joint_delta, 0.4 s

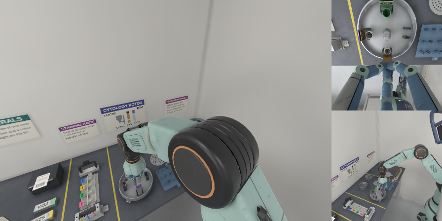R joints -35 29 90 -6 54 136, 429 306 142, 0 0 -100, -14 -99 0, 0, tips 0 -7 146, 7 4 146, -8 4 147. Torso joints 246. Base. Head -5 30. Camera 64 202 720, 87 -8 -49, -9 -100 0

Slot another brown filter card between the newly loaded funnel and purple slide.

R501509506499484501499t500505498i493498496m509494495
